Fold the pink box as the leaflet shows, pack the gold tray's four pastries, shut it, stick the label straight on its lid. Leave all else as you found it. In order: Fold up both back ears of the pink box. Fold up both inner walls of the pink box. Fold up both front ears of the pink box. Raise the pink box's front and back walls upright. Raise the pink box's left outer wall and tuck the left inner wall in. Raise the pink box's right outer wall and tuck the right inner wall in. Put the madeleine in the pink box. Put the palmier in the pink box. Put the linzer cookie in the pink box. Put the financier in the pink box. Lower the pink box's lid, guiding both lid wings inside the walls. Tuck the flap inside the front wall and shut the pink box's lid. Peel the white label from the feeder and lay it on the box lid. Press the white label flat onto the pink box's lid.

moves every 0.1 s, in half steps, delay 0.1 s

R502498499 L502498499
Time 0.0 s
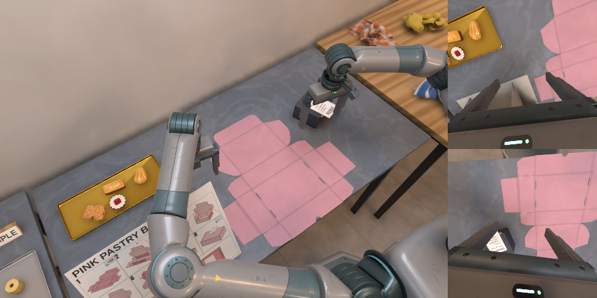C556 R579722427500600500408500462128e663666427 L473724371500600500592500538128e472669287

R504496498 L502494499
R504490498e496494500 L502488499e500492504
R504480498e496484502 L504478498e500480504
R502466499e496472502 L504466498e500468504
R502456499e496460502 L504456498e500456504
R502446499e496450500 L504446498e500448504
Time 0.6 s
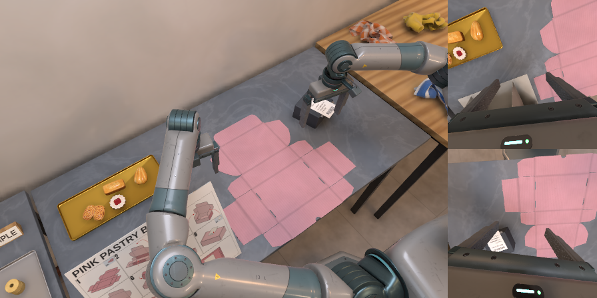C556 R579719427500600500408500462128e663664427 L473721371500600500592500538128e472667287

R504436498e495442498 L502434499e501440506
R504428498e495438498 L502426499e502438505
R504428498e495438498 L502426499e502438505
R502432499e495442498 L504432498e501440506
R502438499e496444500 L504438498e501442506
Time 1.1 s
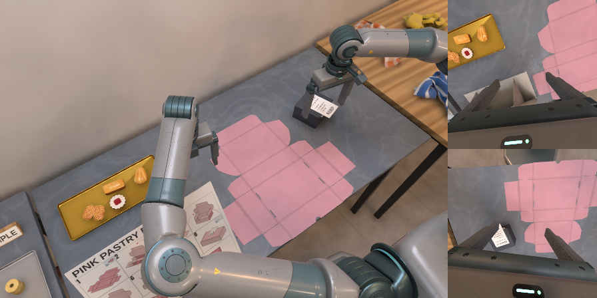C556 R579706427500600500408500462128e663652426 L473708371500600500592500538128e472656287

R502442499e496446502 L504442498e500442504
R504438498e496444502 L502438499e500440504
R504436498e496442502 L502436499e500438504
R504434498e496440500 L504434498e501436506
R504438498e496442500 L504438498e500438504
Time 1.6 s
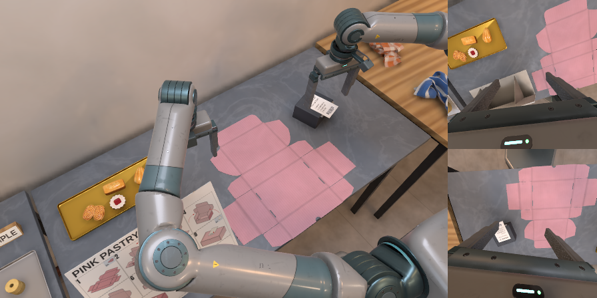C556 R579694427500600500408500462128e663641426 L473696371500600500592500538128e472644287

R502438499e496442500 L504438498e500440504
R502438499e496442500 L502436499e500440504
R502440499e496444500 L502438499e500440504
R504440498e496444500 L504438498e500440504
R504440498e496444500 L504438498e500440504
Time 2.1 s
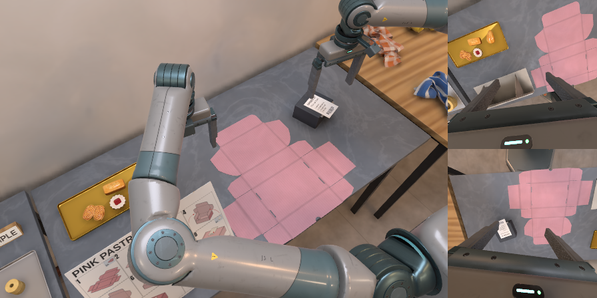C556 R578682427500600500408500462128e663629426 L473685371500600500592500538128e472632287

R504438498e496444502 L504438498e501440506
R504440498e496444502 L504438498e500440504
R504438498e496442502 L504438498e500440504
R504438498e496442500 L504438498e500438504
R504438498e496442500 L502438499e501440506
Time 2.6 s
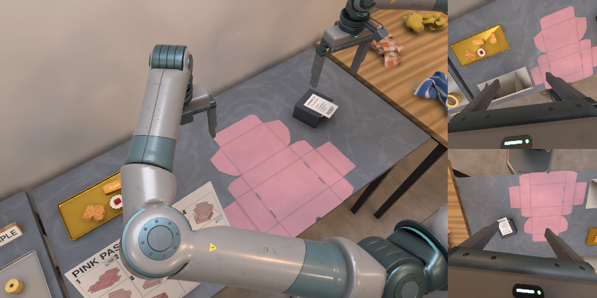C556 R579671427500600500408500462128e663617426 L473673371500600500592500538128e472621287

R504440498e496444500 L502438499e501440506
R504440498e496444500 L504438498e501442506
R504440498e496446500 L504440498e501442506
R504444498e496448502 L504444498e500444504
R504452498e495452504 L504452498e500446504
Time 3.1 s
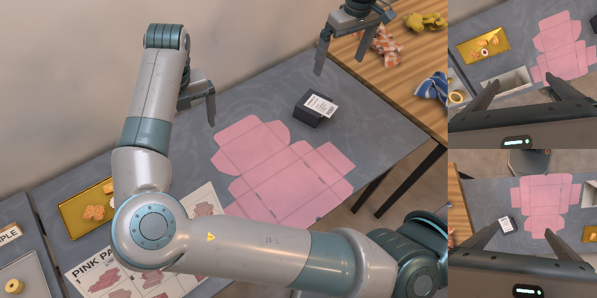C556 R579659427500600500408500462128e663606426 L473661371500600500592500538128e472609287

R502464499e495462504 L504462498e498458505
R502478499 L504476498e500472504
hold
hold
hold
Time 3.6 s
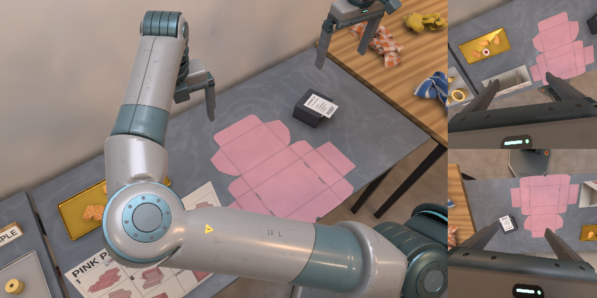C556 R578654427500600500408500462128e663599427 L473656371500600500592500538128e472602287

hold
hold
hold
B496501505
B485503519
L502496495 B470505538
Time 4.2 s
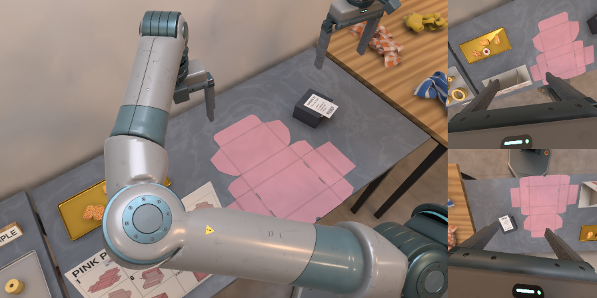C556 R577654426500600500408500461128e662598426 L472656369500600499592500539128e472601286

B459506552
R504488479 B456507555
B461507548
B474505533
B490501514
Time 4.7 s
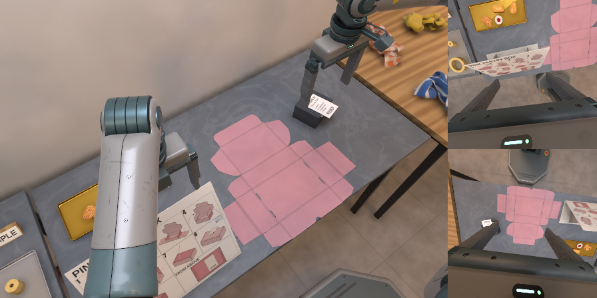C556 R560653391500600501416501445128e645598411 L467655317500600501584499554128e480602240

hold
hold
hold
hold
hold
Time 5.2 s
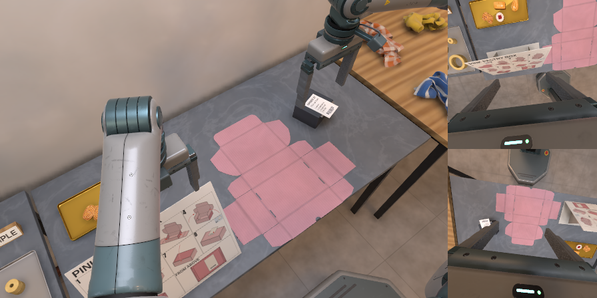C556 R559655394500600499417500445128e643599409 L466656320500600499583500555128e482601236

hold
hold
hold
hold
hold
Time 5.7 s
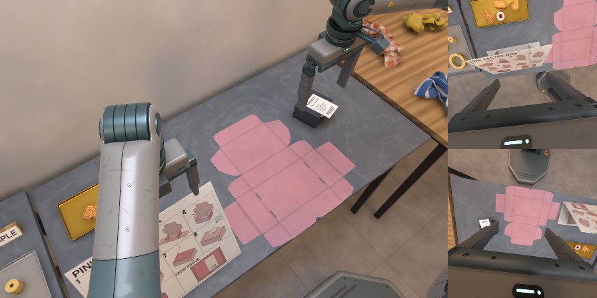C556 R560654393500600500417500445128e643598409 L467656318500600500583500555128e482601235

hold
hold
hold
R503500501
R501504497496500502500
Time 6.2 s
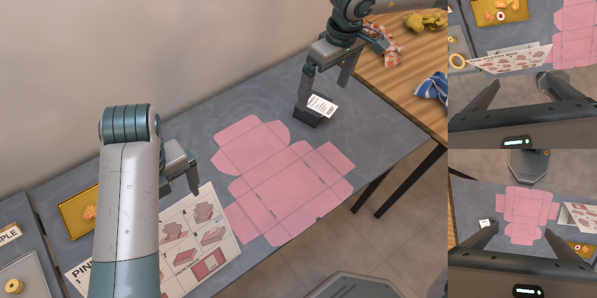C556 R560654392500600500417500445128e642598409 L467656317500600500583500555128e482601234

R496508486493502503500
R491514475485504507500
R485520463480504509500e498526510
R479526453472506511500e497534512
R474528442466508513500e498540514
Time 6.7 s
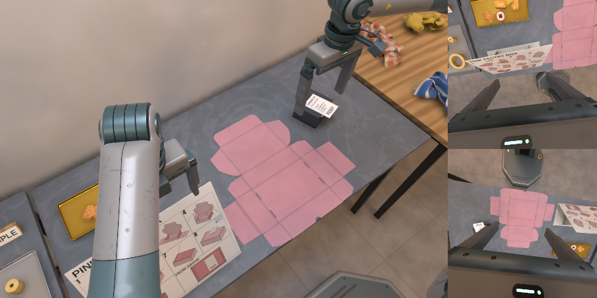C556 R557657387496599490416492447128e643602410 L467656317500600500583500555128e482601234

R467528432458512514500e499550518
R463526422452516515500e500558520
R457520414444520517500e504568523
R454514409438524517500e506574524
R449504407431528518500e506584524
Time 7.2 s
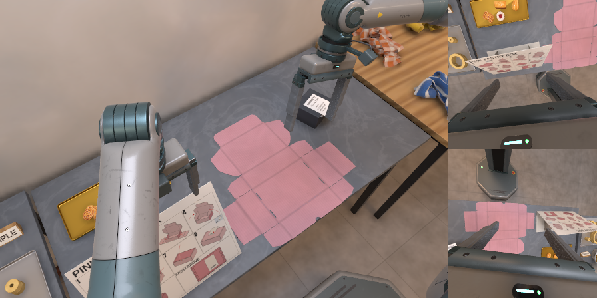C556 R549662372484590460413468463128e643612414 L467656317500600500583500555128e482601234

R445492408426532516500e508592523
R440478415421538514500e510600522
R437466428415542512500e514608520
R433454445409548508500e519612518
R431448468403552504500e522616514
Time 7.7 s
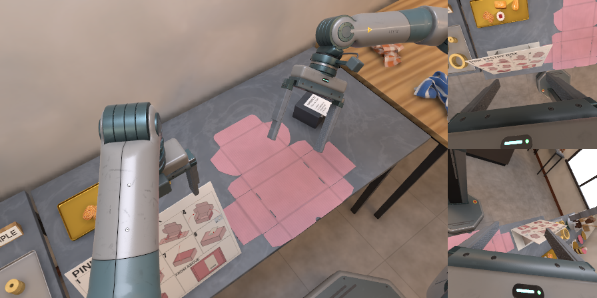C556 R538660357465562430412452501128e645626417 L467656317500600500583500555128e482601234

R429444497399558500500e529620511
R425448529394562493500e531626506
R428458563391564488500e533630500
R432478597389568482500e540632495
R438504625387570474500e543634489
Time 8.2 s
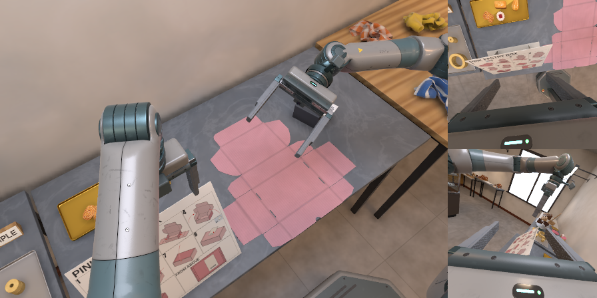C556 R524650360436511424424478561128e651648420 L467656317500600500583500555128e482601234

R448538651385570469500e547632483
R460576669384570462500e551630477
R476616680384572458500e554624473
R495658682384572452500
R515694675386570446500
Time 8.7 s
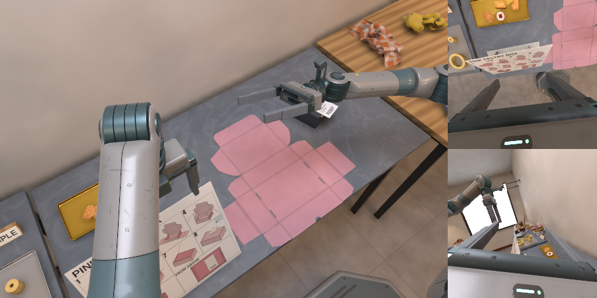C556 R514661390407486465464550578128e660672417 L467656317500600500583500555128e482601234

R536722662390568440500e555586471
R554736640394564436500
R570734616402560433500
R581716593412554432500e529502502
R586684573426548433500e515474513
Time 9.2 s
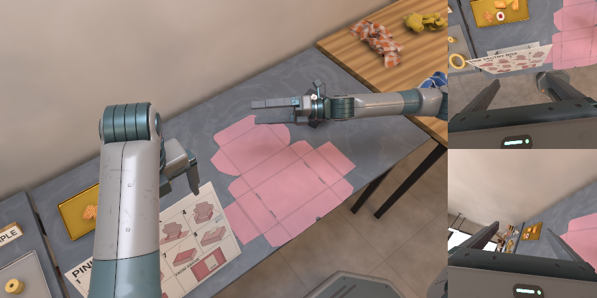C556 R521704419402519509521594526128e671687413 L467656317500600500583500555128e482601234

R592652562437544434500e504450523
R595620554446540434500e494428531
R601594549451538436500e487414534
R607570544456538437500e483406534
R615550540460538437500e481402531
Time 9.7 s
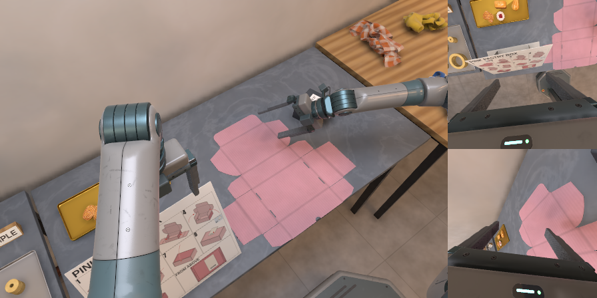C556 R538731431425563518560577477128e674679417 L467656317500600500583500555128e482601234

R619532534466536439500e479402527
R622518528469536442500e479406522
R624504521473536444500e484410518
R620492514474534448500e482416515
R616482509478532451500e481422511
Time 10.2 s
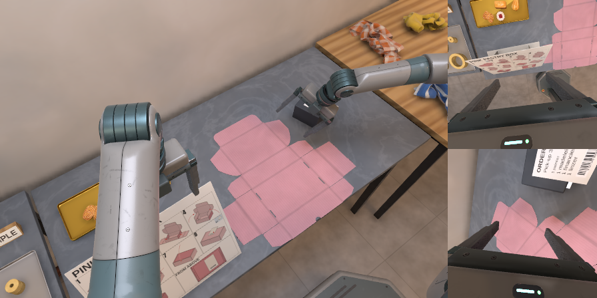C556 R561737438460590515573541446128e672661422 L467656317500600500583500555128e482601234

R608474506479528454500e484430507
R599470501481526458500e485438505
R589466497484524464500e488444503
R577466496486522469500e486452502
R566468496488518474500e487456501
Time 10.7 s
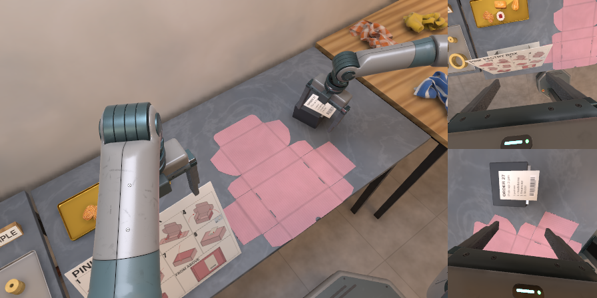C556 R581733438489599507569512429128e671647424 L467656317500600500583500555128e482601234

R555472495490514478500
R544476495492510482500
R531480497494508487500
R521488497
hold
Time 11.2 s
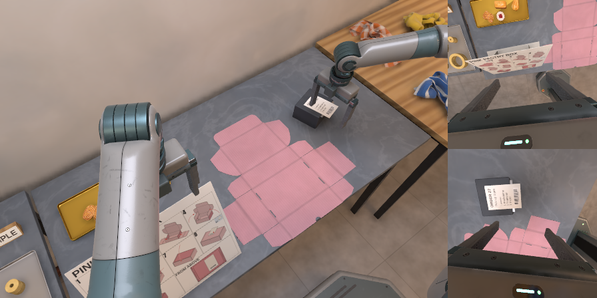C556 R590728438503600501563499423128e670640424 L467656317500600500583500555128e482601234

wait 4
R504498500
R504496500
hold
hold
R504498498
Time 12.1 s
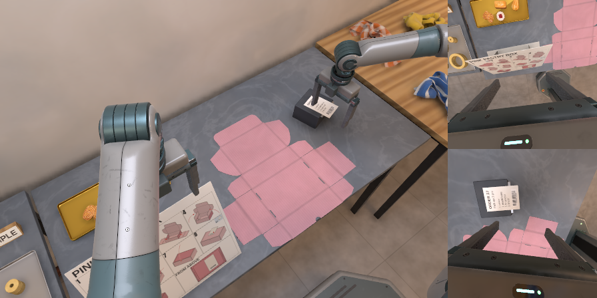C556 R591728438504600501563498422128e670639424 L467656317500600500583500555128e482601234

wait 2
R504506498500500500460 L521520508498512501460
R504514498500500500460 L541544517496524502460
R502522499500500500460 L569578530492540501460
R503526501500500500460 L590602538490554502460
R503530501500500500460 L601620544490562502460e490514570
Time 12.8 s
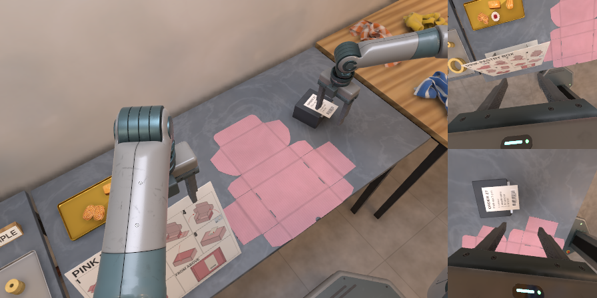C556 R591729438504600501563498422087e670640424 L471661319499600498588501547083e481602236

R504532500500500500460e490516498 L605626547490568502461e491514583
R504536498500500500469 L602630551489568500500e493514595
R504538498 L598632557489570500500e495520614
R502544499 L593634559489570500500e498526626
R502548499 L590636563489572500500e503536637
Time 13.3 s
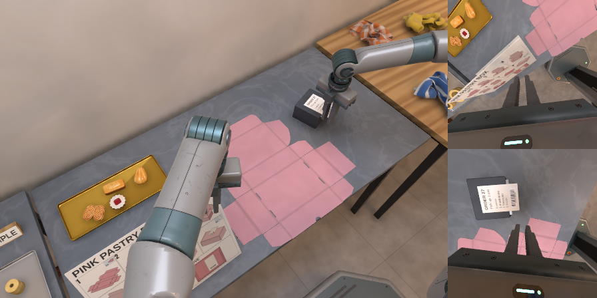C556 R591736438504600501563498422016e669644424 L490686329495599491600505504015e480605252

R504548498 L590636563489572500500e510542643
R504548498 L588636563489572500500e517552648
R503546497 L580636569489572500500e524560651
R503548497 L564634579489572500500e533568652
R501546497 L529628592492568501500
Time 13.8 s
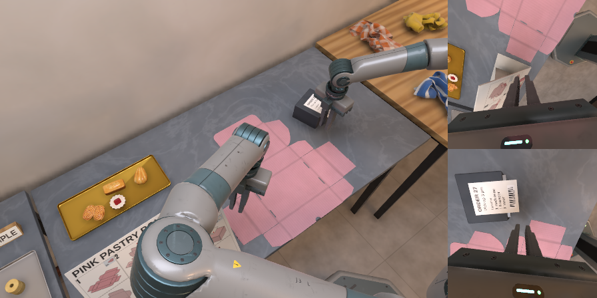C556 R591746438504600501563498422016e668649423 L506713342489598486590504457015e481612280

R502548499 L490620605492562501500
R502542499 L459610617494558501500
R502536499 L440606619494554501500e546584602
R501530497 L437612612495548502500e548590592
R501526497e491514495 L441618597497542503500e548602582
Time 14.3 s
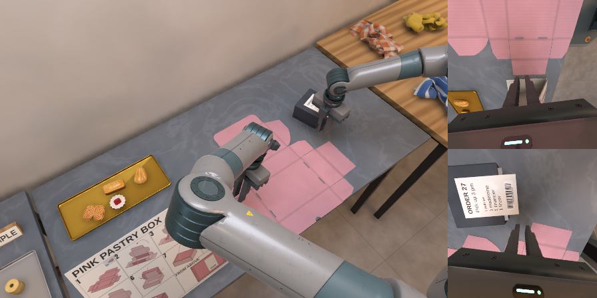C556 R591755438504600501563498422016e666654422 L505737362483597485564499423015e489628304

R501522497e487514495 L458612567499528503500e532612551
R501520497 L474598536e522606530
R501514497 L488566512
hold
hold
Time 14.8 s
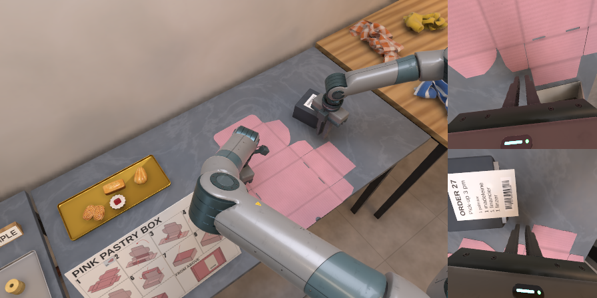C556 R591760438504600501563498422016e665657422 L498758375480597486548497413015e495646314

hold
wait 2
L499498498
R499498498
R498498496 L498496496
hold
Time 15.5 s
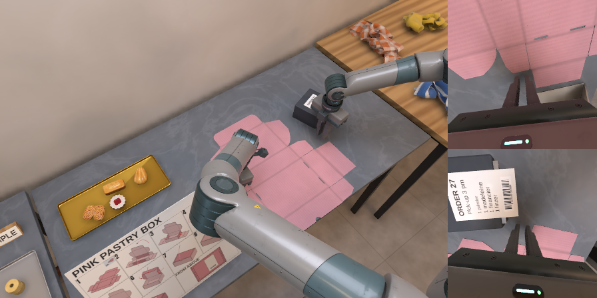C556 R591760438504600501563498422016e665657422 L498760375480597487548498413015e495648314

hold
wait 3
R497502499 L501502497
R497504497 L501504497
R495508498 L501508497
R497508497 L502510499
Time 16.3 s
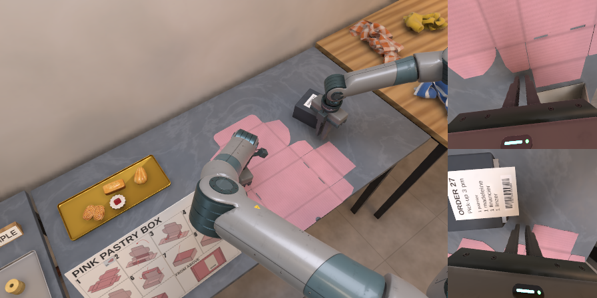C556 R591761438504600501563498422016e664658422 L497760375480597487548498413015e495648314

R498510496 L502510499
R501510497 L504510498
R501510497 L504510498
R502510499 L504512498
R502510499 L501512497
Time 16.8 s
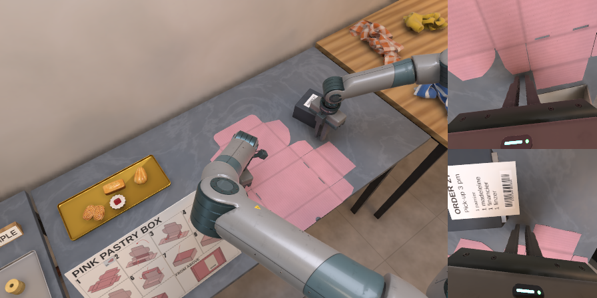C556 R590763437504600501563498422016e663659421 L498762375480597487548498413015e495650314

R502512499 L501512497
R501498497 L501498497
hold
hold
hold
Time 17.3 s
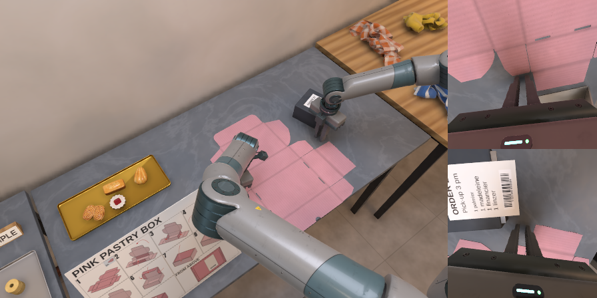C556 R590764438504600501563498422016e663660421 L498763375479597487548499413015e495651314

hold
L502496499
hold
R502498499 L505498502501494502500
L511498504503484501500
L516500506504482500500
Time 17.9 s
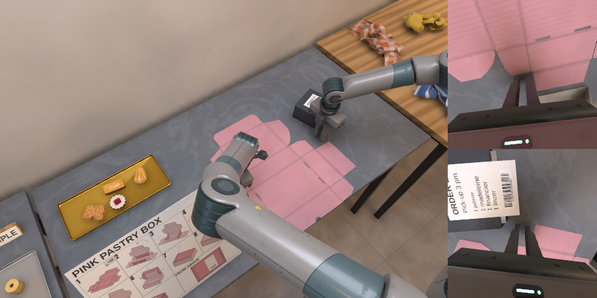C556 R590764438504600501563498422016e663660421 L498763375479597487550499413015e495650314

L519500509505486498500
L524500513506492493500
L527498516508498490500
L530500517509500487500
L530500517511500486500
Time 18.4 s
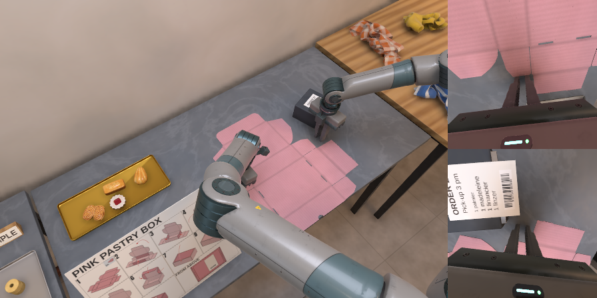C556 R590764438504600501563498422016e663660421 L502763378484598489556500417015e496652315

L527500516509500487500
L523500512508500488500
L514500507
hold
L504498500
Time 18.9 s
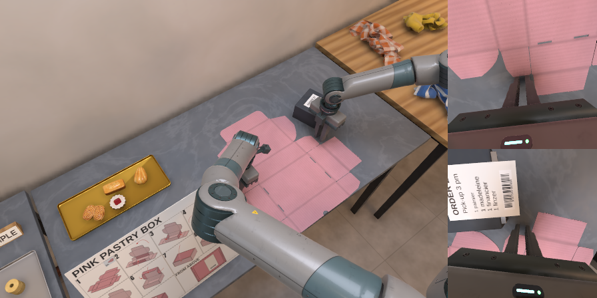C556 R590764438504600501563498422016e663660421 L506764381491599494556500417015e495653313

hold
hold
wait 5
R501498502 L499498498498508501500
R500498504501498502500 L497498499496516500500
R495500502 L503498503496516500500
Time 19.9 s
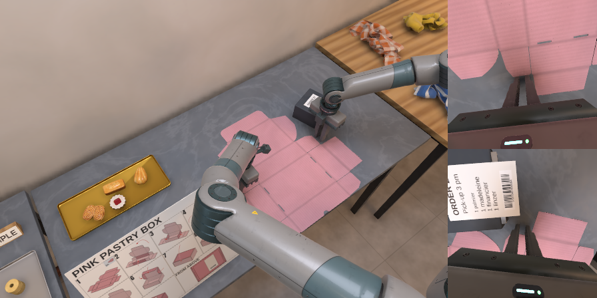C556 R590764438504600501563498422016e663660421 L506764381492599494554500416015e495653313

R491500495 L509498505497512499500
R490498493 L511498506e512500517
R492498493503500501500 L509498505503502501500
R493496494510500508500 L505496502512500508500
R495494494521500517500 L505492502525500513500
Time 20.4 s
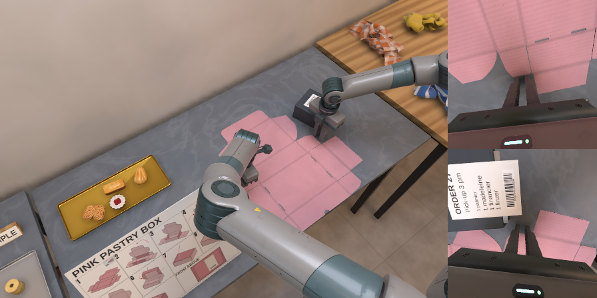C556 R589764438504600502563499422015e663660421 L507764382491599493549499413015e496653315

R495492494529504524500 L507490501534496517500
R494490492531510525500 L509488500537490518500
R493488490524518520500e528494503 L512488501528482514500
R493484490513522514500 L512484501517478508500
R491472489506518508500 L512474503508482503500
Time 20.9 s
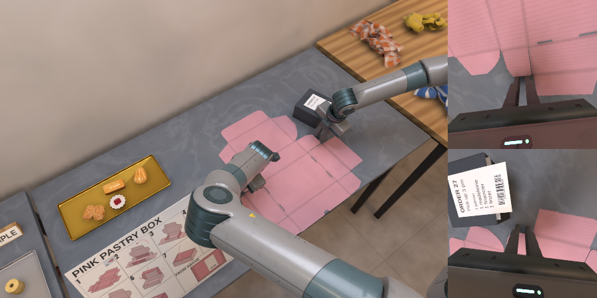C556 R589763438492598520557521420016e671659422 L507762382479597511553521418015e492650310

R488462488500510504500 L515462504
R482454484 L521452508501496497500
R476450480496502500500 L526448514499498494500
R466450474490500498500 L536448521496500491500
R457450467487500495500 L545454526490500487500
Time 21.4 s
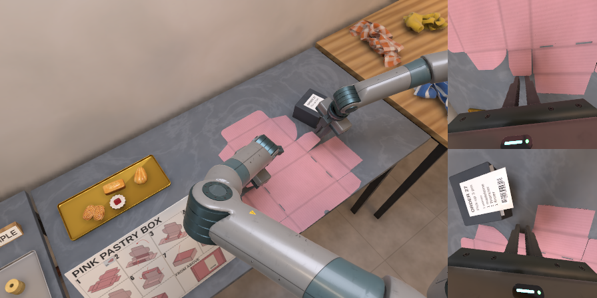C556 R587754436493598521552521417015e670654423 L510754383478597510558521421015e492645310

R445462461481500493500 L555464534488500483500e531490543
R436476455478498490500 L563478542485500481500e542500554
R433494454476496487500 L566496545484504479500
R430508453476492487500 L569510546483508477500
R437524454482492489500 L565524541487508482500
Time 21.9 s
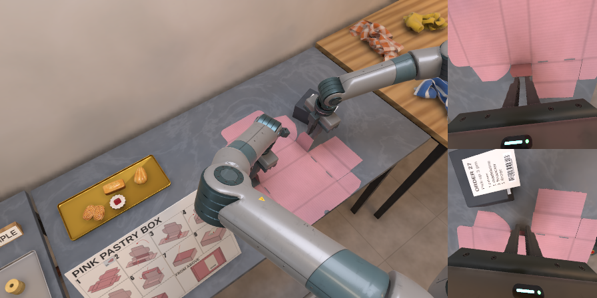C556 R577750429499600509554508416016e659652421 L519749390489599501559507420015e497643318

R444532459 L558532535494506487500
R454536466 L548538529
R463540473 L540542521503502497500
R475542478 L529542515
R483538486 L520540511
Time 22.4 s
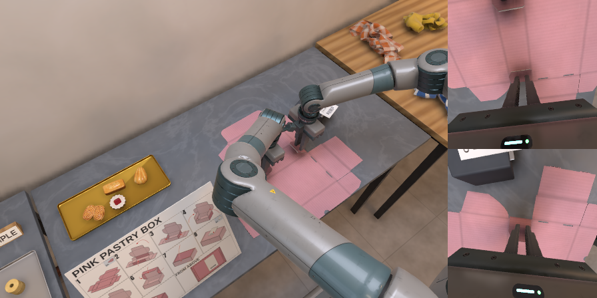C556 R567757422503600502556500417016e645658416 L530757397496600497556500417015e506651326

R491532491 L511532506502500499500
R496520495
R499496498 L502494499e502498505
R504470500e501480508 L498468496e495480502
R514446507 L487446491e485462496
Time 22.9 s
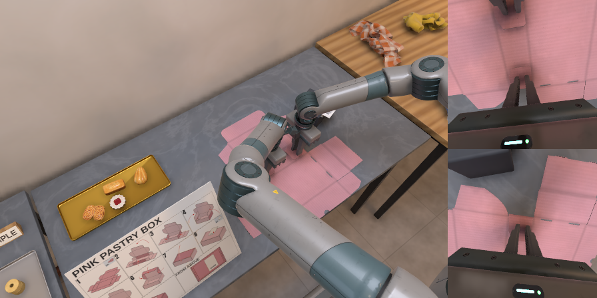C556 R565761421503600502556500417016e642662414 L531761398497600498556500417015e508655327

R527430516 L474430481498500501500e475458483
R545430528 L457430469497500503500e470454476
R563440537 L443440456496500506500
R574460548 L430460448494500507500
R584484550 L424482440494500507500
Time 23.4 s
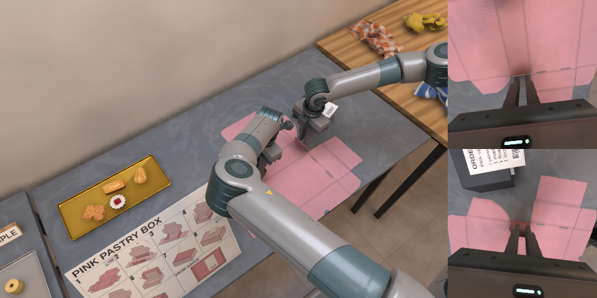C556 R572750426503600502556500417016e649654419 L524749393495600497556500417015e503647323

R595502540 L436498426
R606514525500498500500 L455508411495500504500
R617522497500496500500e599500515 L490510395e454488442
R628528473499494498500 L522510383499500503500e458484440
R636532456499492498500 L545510376
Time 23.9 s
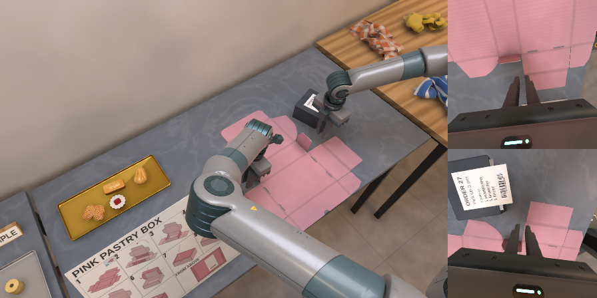C556 R591751432503600502557500418016e667653423 L515750378492599494556500417015e493644312

R637534449497492499500e615508501 L552512371
R638534446497492499500 L537516373497502499500
R634534446497492499500 L515524377497504499500
R618532451497492499500 L478536383497508497500
R596526459 L449542396497512497500
